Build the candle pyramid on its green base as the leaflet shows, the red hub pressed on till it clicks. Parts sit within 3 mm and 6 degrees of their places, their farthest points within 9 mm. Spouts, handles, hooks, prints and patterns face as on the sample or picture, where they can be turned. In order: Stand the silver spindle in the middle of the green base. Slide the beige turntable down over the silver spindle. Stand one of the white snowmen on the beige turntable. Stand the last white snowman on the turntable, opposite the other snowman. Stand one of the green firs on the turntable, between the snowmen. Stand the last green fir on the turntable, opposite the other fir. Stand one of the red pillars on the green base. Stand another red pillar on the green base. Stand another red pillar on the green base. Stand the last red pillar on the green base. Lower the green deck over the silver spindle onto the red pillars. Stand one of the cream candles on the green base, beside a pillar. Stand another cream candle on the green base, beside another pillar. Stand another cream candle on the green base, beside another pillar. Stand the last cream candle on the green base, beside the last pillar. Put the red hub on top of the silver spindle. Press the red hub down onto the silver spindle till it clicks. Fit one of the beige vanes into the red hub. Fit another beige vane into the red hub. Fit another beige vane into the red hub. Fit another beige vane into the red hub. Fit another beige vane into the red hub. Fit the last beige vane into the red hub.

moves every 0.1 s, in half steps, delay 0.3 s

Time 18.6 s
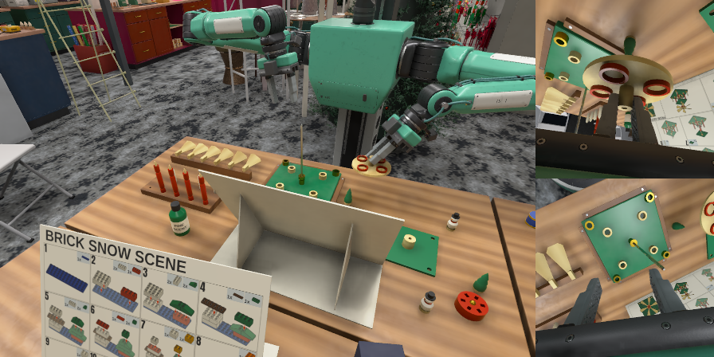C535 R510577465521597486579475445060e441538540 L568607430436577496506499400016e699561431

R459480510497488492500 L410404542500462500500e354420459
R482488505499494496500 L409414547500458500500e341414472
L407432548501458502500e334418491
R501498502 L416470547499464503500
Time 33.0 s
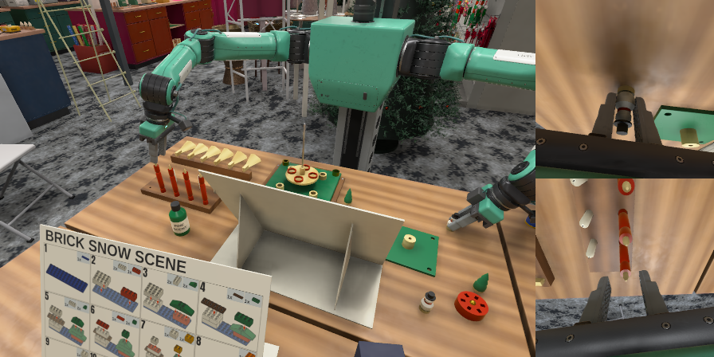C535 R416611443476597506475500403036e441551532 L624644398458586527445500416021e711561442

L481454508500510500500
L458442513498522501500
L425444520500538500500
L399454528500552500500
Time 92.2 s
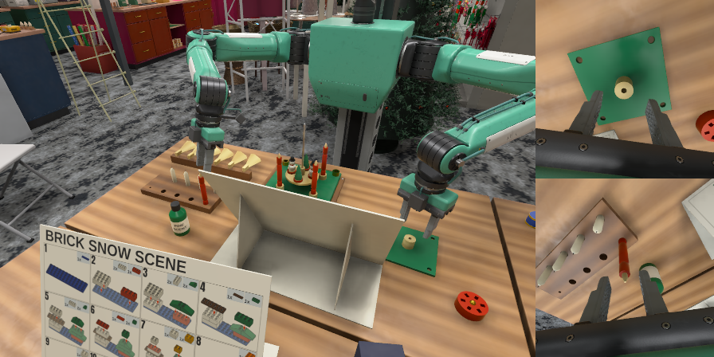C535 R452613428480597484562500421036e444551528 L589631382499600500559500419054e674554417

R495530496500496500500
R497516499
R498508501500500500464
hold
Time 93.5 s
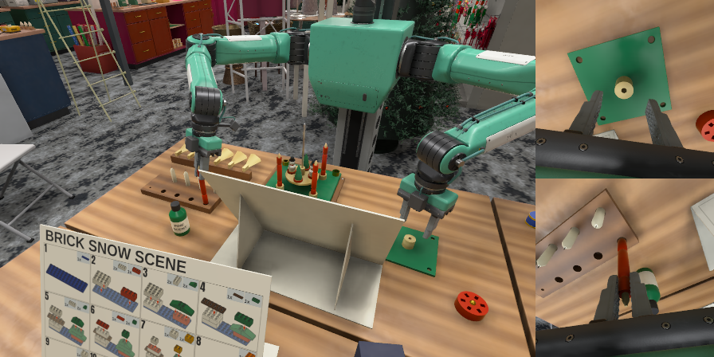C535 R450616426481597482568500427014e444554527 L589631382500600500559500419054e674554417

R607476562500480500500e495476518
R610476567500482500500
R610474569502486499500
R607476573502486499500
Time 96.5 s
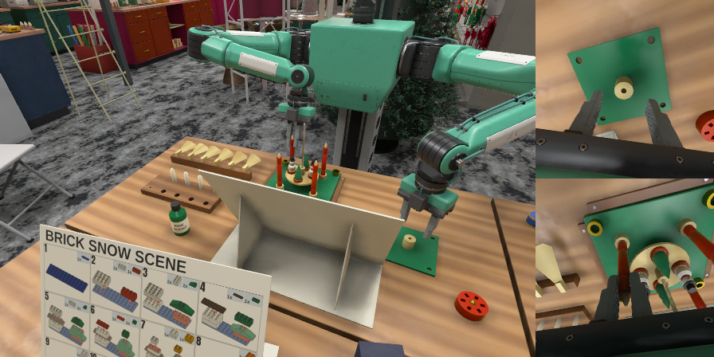C535 R519618468488597477589501454014e446548524 L589631382499600500559500419054e673555417

hold
hold
hold
L497526502
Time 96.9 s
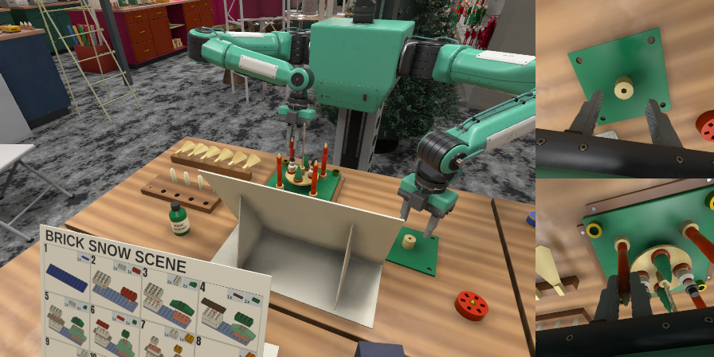C535 R519619468488597477589501454014e446549524 L589631382499600500559500419054e673554416

L497552502e483516492
R498506501500500500500 L497560502
R498500504497500499513 L498548501499500498460
L499528503499500498460
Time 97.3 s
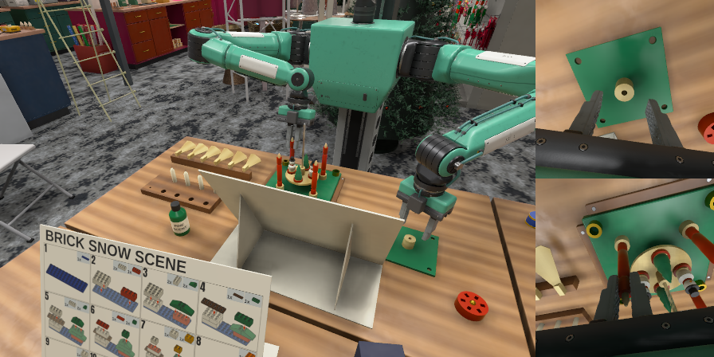C535 R519619468488597477589501454014e446549524 L589637382500600500559500419054e672556416

R499498503 L499506503498500501460
R502496503500500500500 L501496502498500501490
R502496503 L501496502500500500490
R502486506 L499484503500500500490
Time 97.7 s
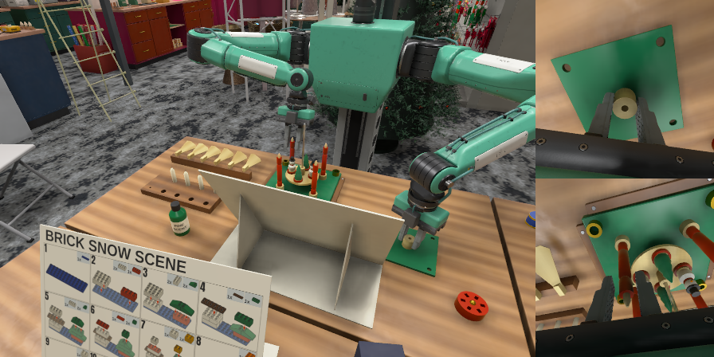C535 R519620468488596476589500454027e446549524 L588644382500600500559500419027e671559415

R502472511 L496466505
R506456517 L485436517
R506446520 L470412534e490464499
R486440519500502500500e492464529 L449402554500498500500e476456496
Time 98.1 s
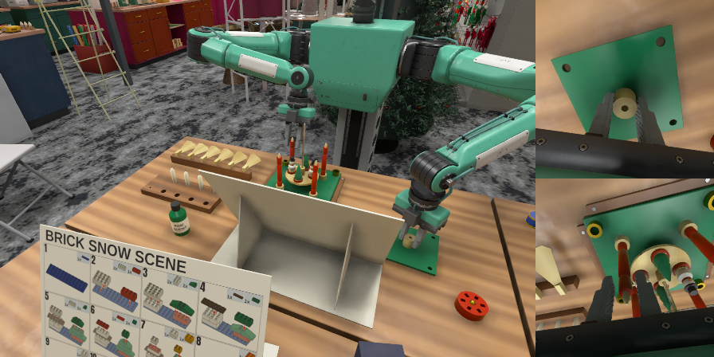C535 R519618468488596477589500454027e446548524 L588642382500600500559500419026e671558415

R457442514500504500500 L433404570500496500500e461458492
R418456503500508500500 L426408577500496500500e453462490
R387474492500514500506 L426410577e444458491
R371496486498520501500 L428410576500498500500e439452494
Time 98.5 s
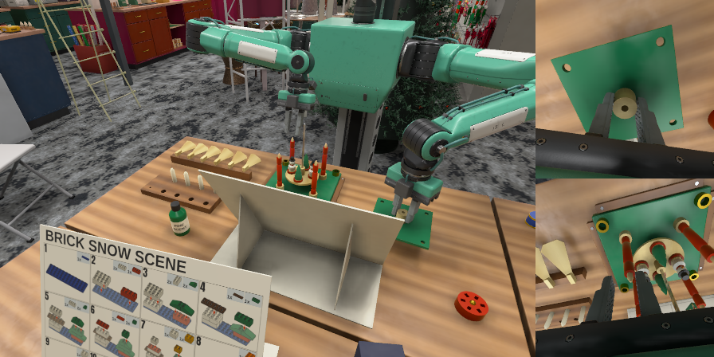C535 R516605472487596476588500453027e444540531 L579622392500600499560500420026e668549415

R369512485498524501500 L429410577500496500500
R370522484498526501500 L429410577
R372526483498528501500 L430412576503498501500
R373530480499530503500 L433418570503498501500e428452506
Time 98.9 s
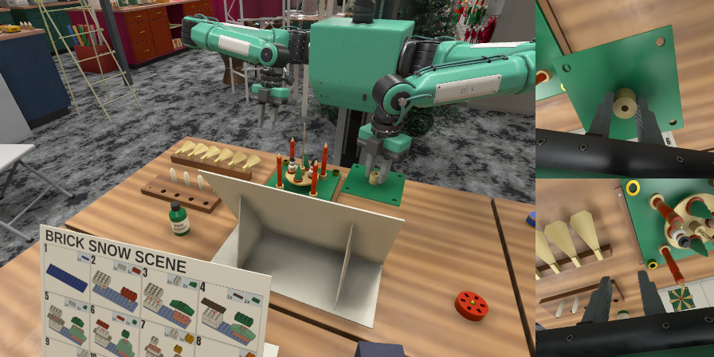C535 R491603469485596478581500442033e436543549 L563603409500600499562499421026e656540414

R375534481499530503500 L440428563500496500500e434454509
R375534481498530504500 L455448548e448466508
R375536481498530504500 L470466534500496500500e463480505
R377538480499530503500 L488484518e481492503
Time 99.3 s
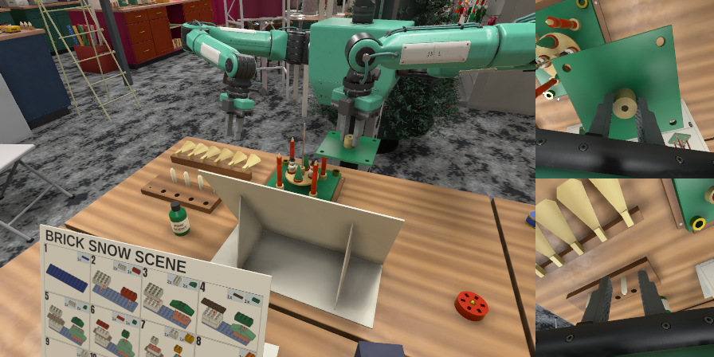C535 R464610465480596482567500426033e433549558 L549586423500600500563500423026e642529415

R382540479498530501500 L499494506
R394536480498526501500
R409534485499522503500e502512482
R436528489499514503500
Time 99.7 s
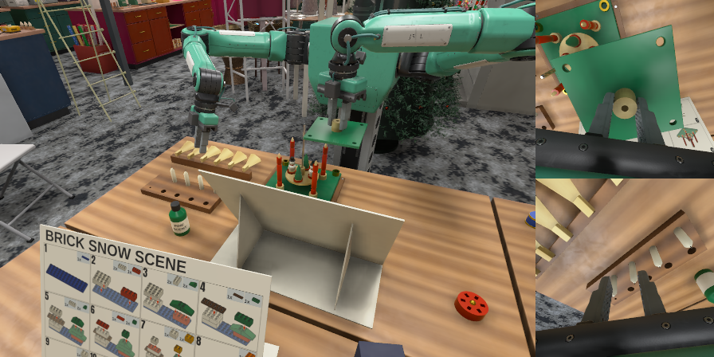C535 R437618461476596486549500413033e432553559 L545582428500600500565499424026e637526416

R461520492499508503500
R484510494
hold
R503498501
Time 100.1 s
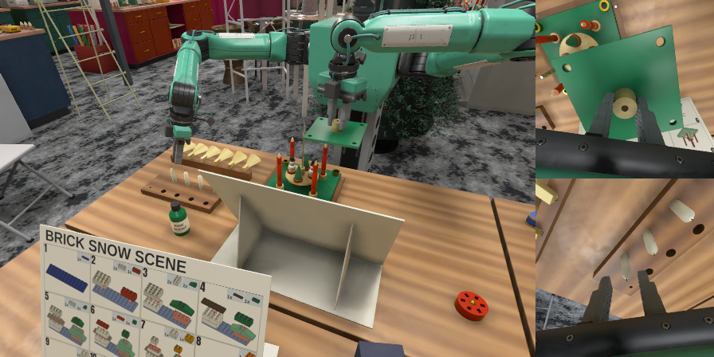C535 R422625459474596489539500408033e433556557 L545582428500600500565500424026e637526416

hold
L501498502
hold
R504496499 L503498501
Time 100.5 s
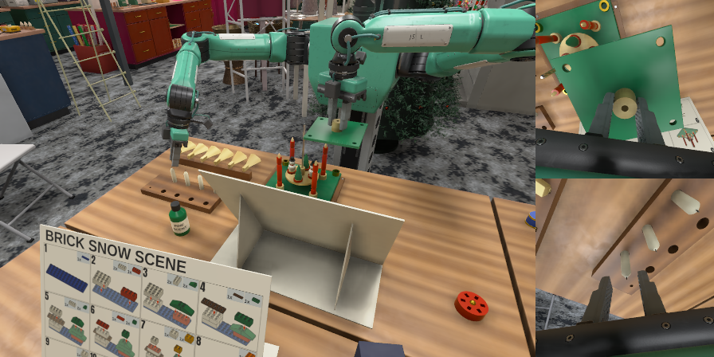C535 R421625458473596489539500408033e433556556 L545582428500600500565500424026e637526416

L504498499
R504496499
hold
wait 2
L489498517
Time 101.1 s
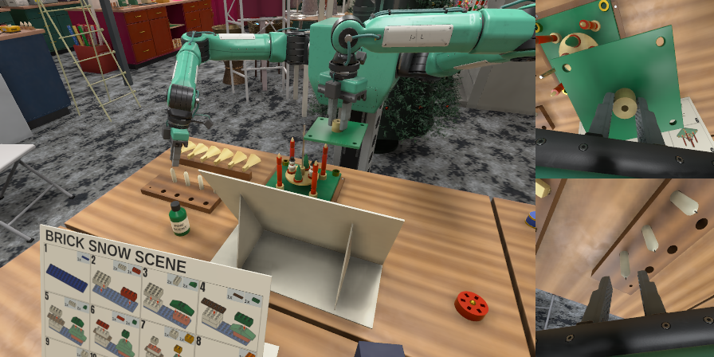C535 R421625458473596489539500408033e433556556 L545582428500600500565500424026e638527416

L474498536
L456498557
L443498570e430486510
L443500570e428486514
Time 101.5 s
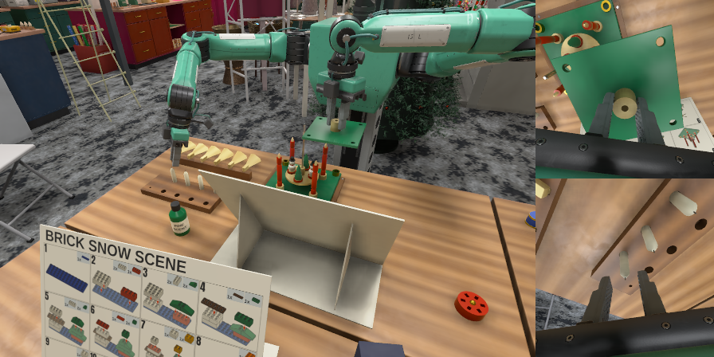C535 R422625458473596489539500408033e433556556 L543582430500600500565500424026e636526416

L450502563e435490514
L461504549e447500511
L472504537e461500509
L487506520501500502500e477502505
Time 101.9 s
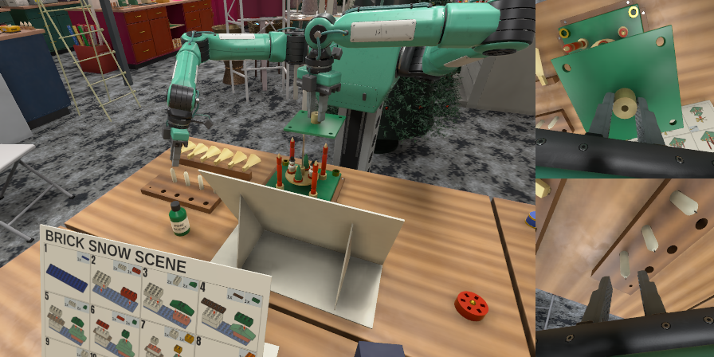C535 R421625458473596489539500408033e433556556 L531583445501600500565499424026e620523419

L498506508
L503508501
L504510499
L503512501
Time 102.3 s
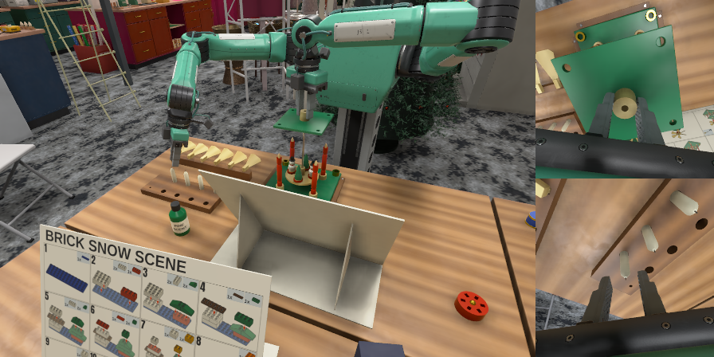C535 R421625458473596489539500408033e433556556 L526584450500600500565500424026e615523420

L503510501
L503506501
L503500501
hold
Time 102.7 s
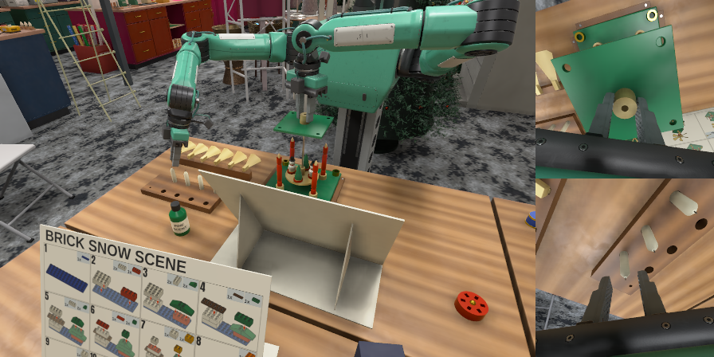C535 R421625458473596489539500408033e433556556 L526587450500600500565500424026e614524420

hold
hold
hold
L504498499
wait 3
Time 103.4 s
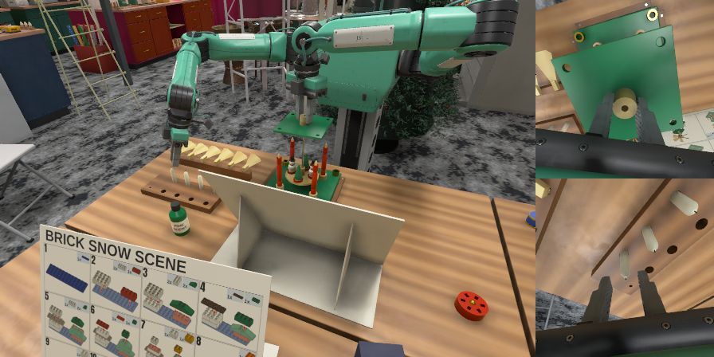C535 R421625458473596489539500408033e433556556 L526587450500600500565500424026e614524420

L502506503
L502516503
L503528501
L503538501
L503550501
